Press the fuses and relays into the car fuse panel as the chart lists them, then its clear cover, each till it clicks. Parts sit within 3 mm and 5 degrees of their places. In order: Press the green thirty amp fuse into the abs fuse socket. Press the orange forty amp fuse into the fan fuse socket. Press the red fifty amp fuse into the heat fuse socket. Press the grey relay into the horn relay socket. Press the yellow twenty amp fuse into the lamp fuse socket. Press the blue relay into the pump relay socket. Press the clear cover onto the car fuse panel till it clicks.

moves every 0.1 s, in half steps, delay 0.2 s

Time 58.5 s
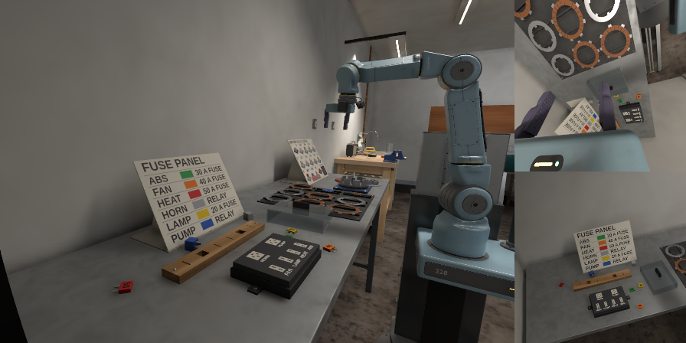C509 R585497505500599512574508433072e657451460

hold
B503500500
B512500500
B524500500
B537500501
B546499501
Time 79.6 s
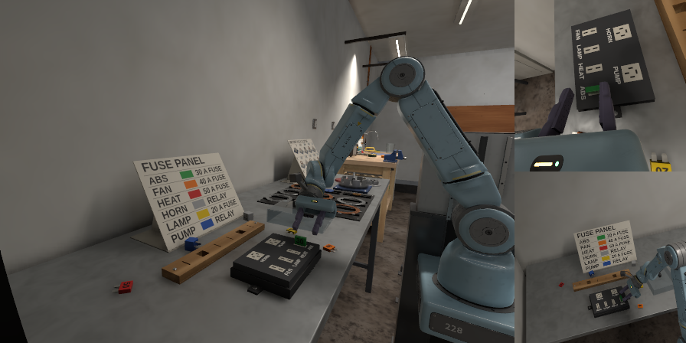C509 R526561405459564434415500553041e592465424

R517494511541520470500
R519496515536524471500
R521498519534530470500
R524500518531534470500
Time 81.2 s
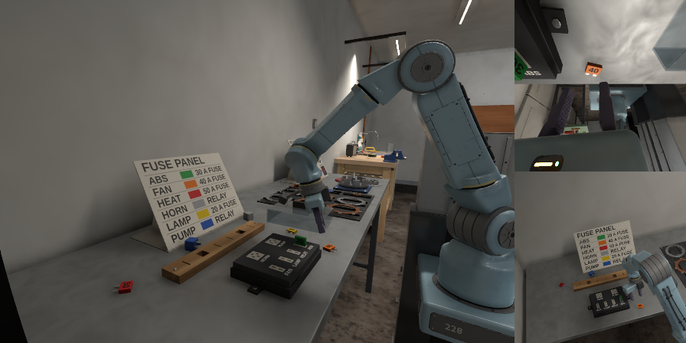C509 R547565421532594490529500596041e586464393

R509530508492544487500
R507532504496526492500
R504522501498510496500
R502512501
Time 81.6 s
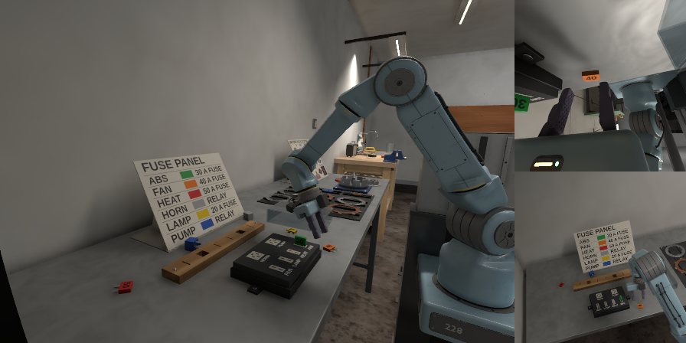C509 R549571423536589471562500578041e577470397

R500506500
hold
hold
hold
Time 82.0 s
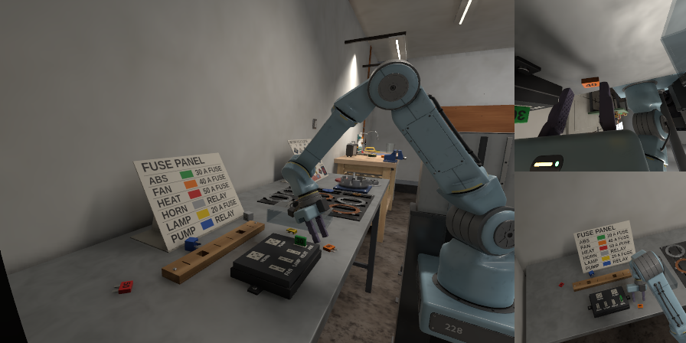C509 R549574423537588470564500577041e574472398

hold
R506502494498500499500
R512504489496500495500
R517510485493500493500
R518514483492500490500
R515516488
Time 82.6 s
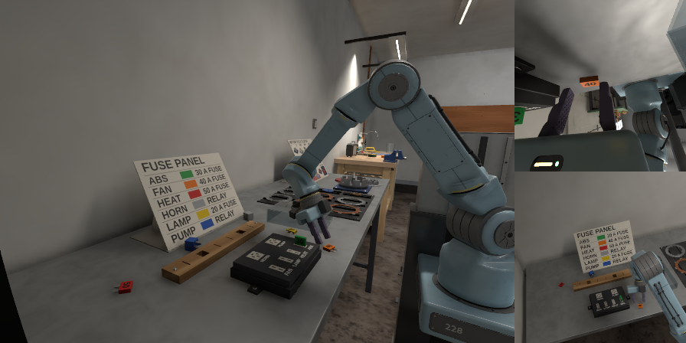C509 R552575420539586467564500577041e573472398

R506516494
R503512499
R500506500
R500502500498502499500
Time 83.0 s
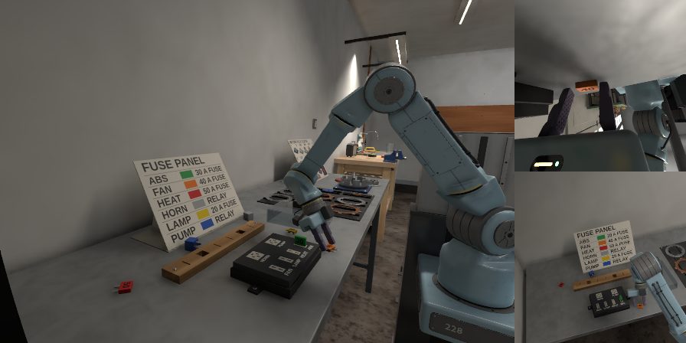C509 R554578419542584466564500577041e571474398

hold
R500500500500500500500
hold
R500500500500500500460
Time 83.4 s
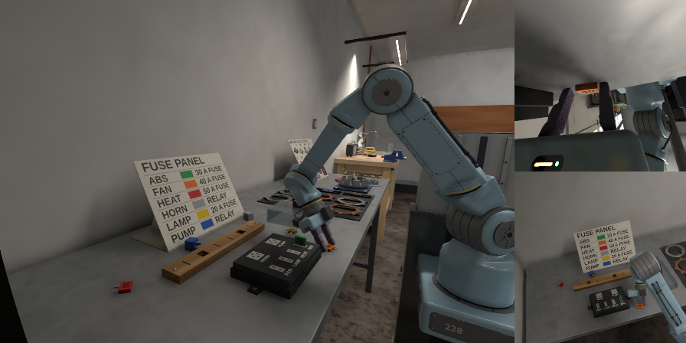C509 R554578419542584465564500577041e571474398

hold
hold
hold
hold
hold
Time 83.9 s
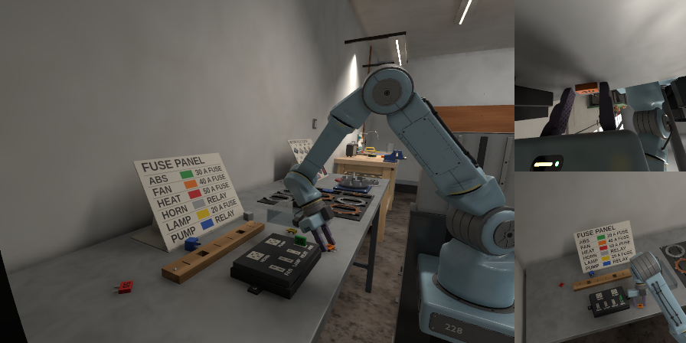C509 R554578419542584465564500577034e571474398

hold
hold
R500496500
R498480499499500502500
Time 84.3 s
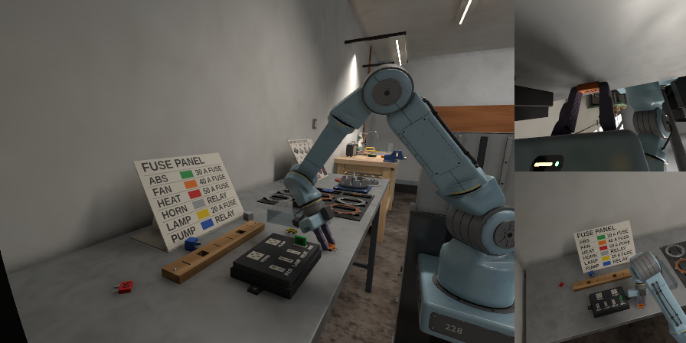C509 R554578419542584465564500577028e571474398

R497462498498496506500
R489450491498486518500
R480448480496476531500
R469454470491468542500
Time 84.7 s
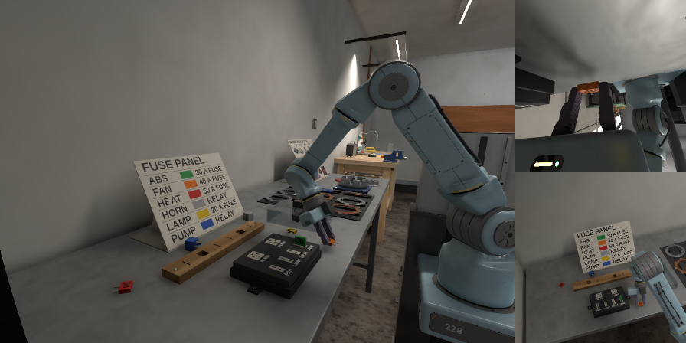C509 R553573418540585465562503578028e574472398

R463462466490462548500
R457468460491462549500
R453472455492462552500
R450478453492462552500e541480508
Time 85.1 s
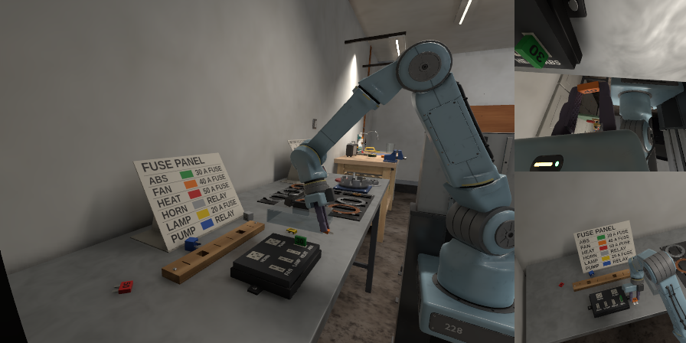C509 R546563412519593468536524590028e587463397

R446480448490462551500
R445484449491462549500
R443488448491462549500
R443490448490462551500
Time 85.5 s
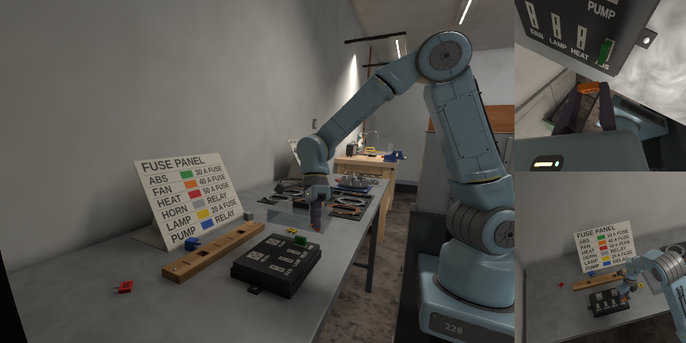C509 R535558401493593464497536593028e596458397

R444494446490462551500
R446498450491462549500
R450500453491462549500
R452502456490462551500e469518544
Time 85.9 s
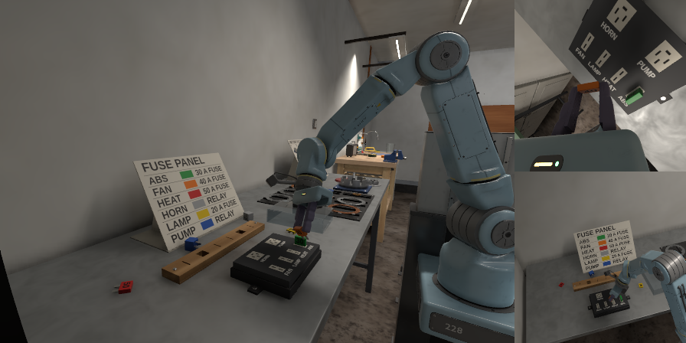C509 R522556390471584453458533584028e596458399

R457504460490462551500e466524566
R462506467490462551500e460530565
R470510473489466546500
R480516480492476533500
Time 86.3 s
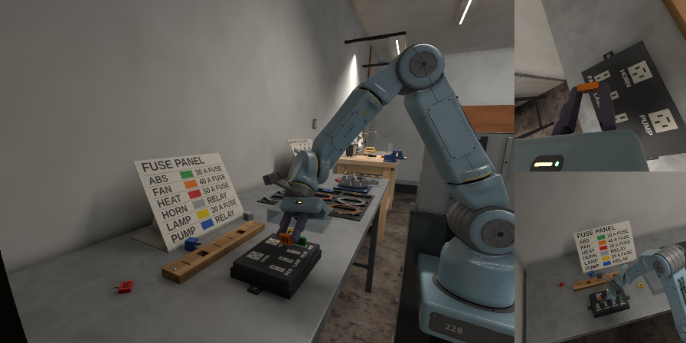C509 R512557380458566438426514565028e590462407

R488520490497486519500
R495516497
R498510499499498502500
R500504500
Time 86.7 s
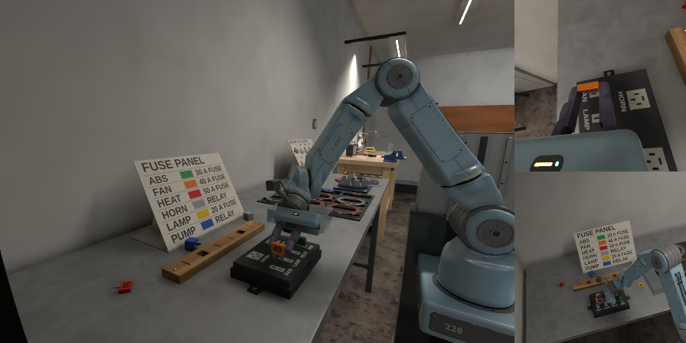C509 R508560377456555429415500552028e582468415

hold
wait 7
R500502500
R500506500501500498500
R498510499
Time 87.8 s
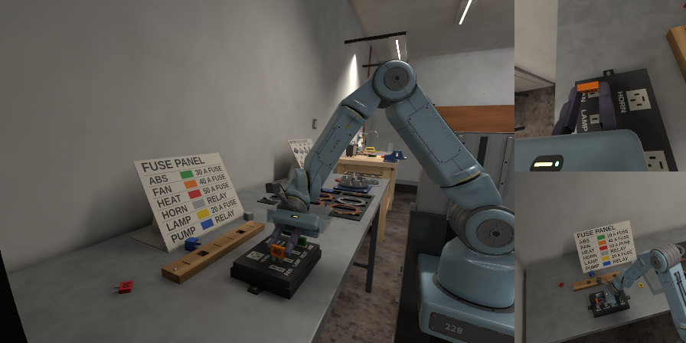C509 R508561377456554428415500552028e580469416

R498510499503500499500
R500510500
R502510501
R500510500
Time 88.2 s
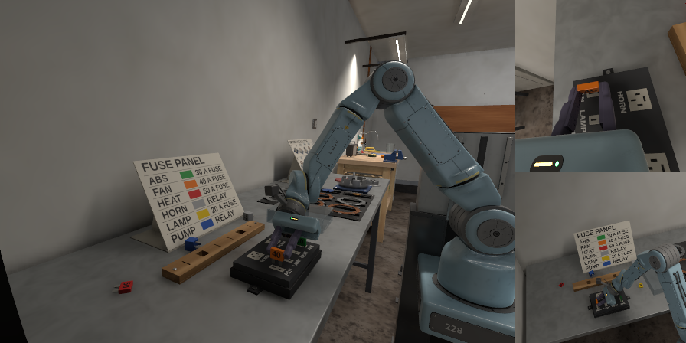C509 R508563376456555429415500552028e579470416

R500510500
R500510500
R500510500
R500510500
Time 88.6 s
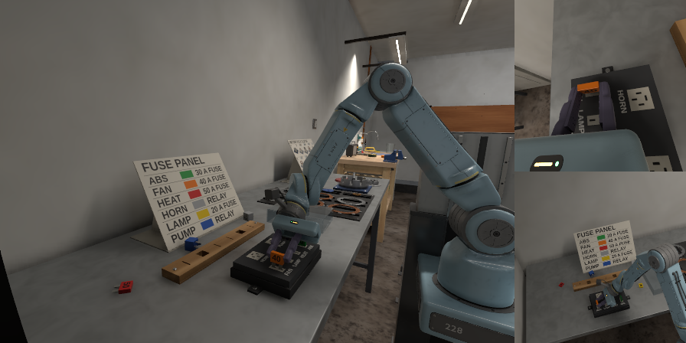C509 R508565377457556429415500552028e578471416

R500512500
R500514500
R500514500
R498518499
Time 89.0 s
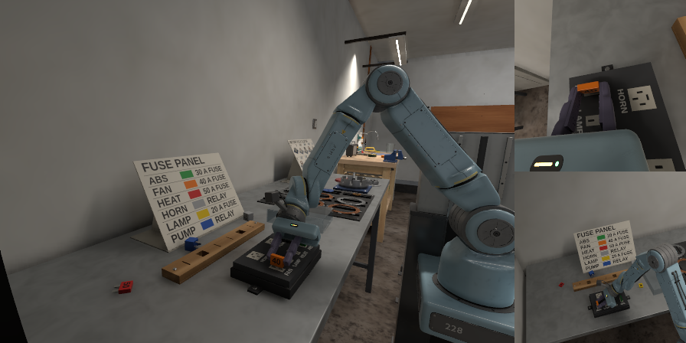C509 R508567377456555429415500552028e577472417

R499520497
R499518497
R499514497503500499500
R499512497
